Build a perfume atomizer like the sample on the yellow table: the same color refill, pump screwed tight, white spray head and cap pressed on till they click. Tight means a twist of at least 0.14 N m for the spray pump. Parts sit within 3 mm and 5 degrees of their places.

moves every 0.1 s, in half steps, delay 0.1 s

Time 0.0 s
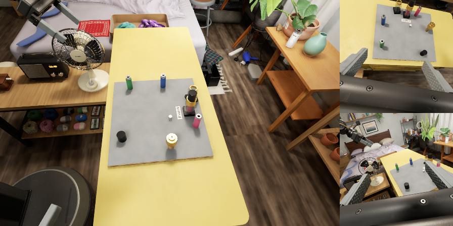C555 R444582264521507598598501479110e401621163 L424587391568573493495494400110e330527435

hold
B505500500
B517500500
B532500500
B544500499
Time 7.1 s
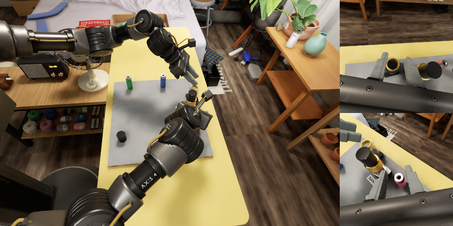C555 R535637350540564565585500447036e468603256 L533628386570570487481500402033e434605415

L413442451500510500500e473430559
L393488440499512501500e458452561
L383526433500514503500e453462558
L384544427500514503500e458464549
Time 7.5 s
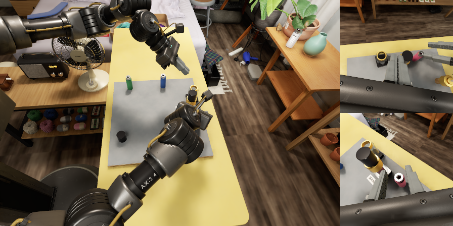C555 R535638350540564565585500447036e468603256 L516618376570570483476501403000e427594427

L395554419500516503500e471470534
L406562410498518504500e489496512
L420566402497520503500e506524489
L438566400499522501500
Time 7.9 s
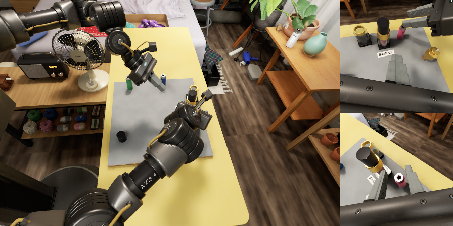C555 R535637350540564565585500447036e468603256 L496629360567570476466501406000e424592430

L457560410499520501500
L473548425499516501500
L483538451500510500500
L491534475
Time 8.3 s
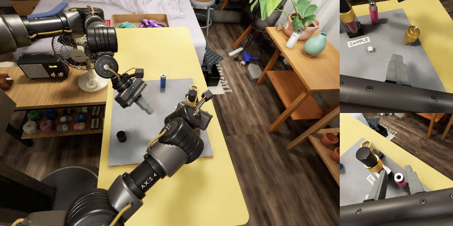C555 R535637349540564565585500447036e468603256 L488640343563570468455500411000e428601424

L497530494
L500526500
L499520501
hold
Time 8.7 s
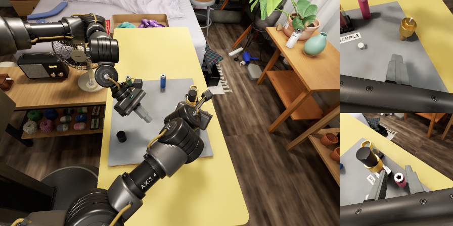C555 R535637350540564565585500447036e468603256 L487646341563570467454500411000e427605424

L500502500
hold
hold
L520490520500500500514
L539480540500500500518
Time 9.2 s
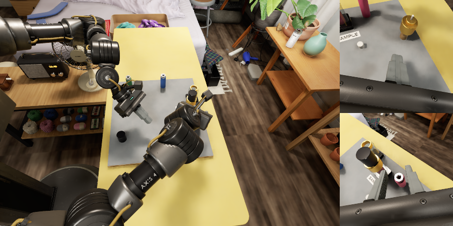C555 R535637350540564565585500447036e468603256 L488647342563570467454500411000e426605424

L560470561500498500500
L570466572500498500530
L579460579500498500500
L583458584500498500540
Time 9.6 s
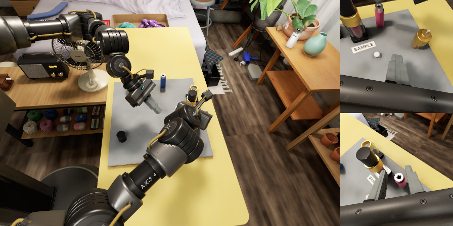C555 R535637350540564565585500447036e468603256 L500641354563570468455500411000e423600429

L584458585500498500540
L582460585500498500540
L582462585500498500526
L583468584500498500521
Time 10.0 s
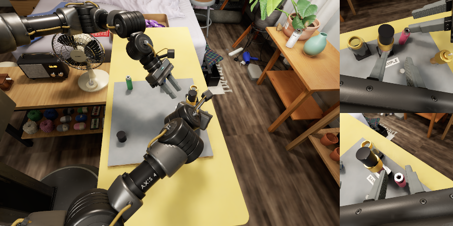C555 R535637350541564565585500447036e468603256 L517633371563571468455500411049e425594429

L576490576
L566516565501498499500
L541538543
L519546518
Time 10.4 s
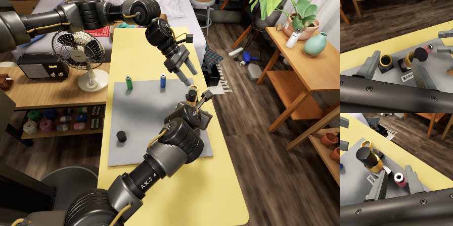C555 R535637349541564565585500447036e468603256 L531632386563571469456500410063e430591425

L503534503
L499514499500498500504
hold
hold
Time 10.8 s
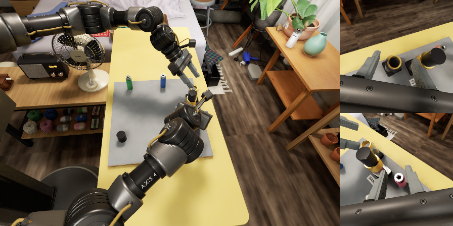C555 R535637350540564565585500447036e468603256 L533637387564571469457500410067e429594425

L500500500500500500497
hold
hold
hold
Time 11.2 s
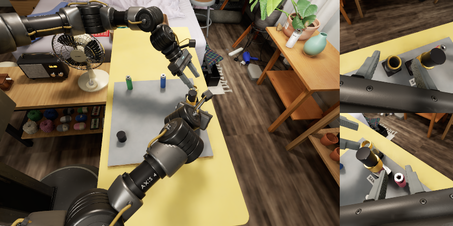C555 R535637350540564565585500447036e468603256 L533638387564571469457500410064e429594425

L502520496501500499497
L504540496501500499494
L506554495
L507556496
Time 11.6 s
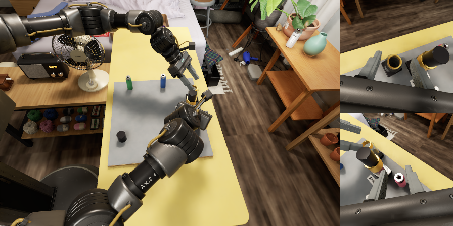C555 R535637350540564565585500447036e468603256 L533643387564571470457501410058e429597424

L506550495
L503540497
L501522499
L500510500500500500503
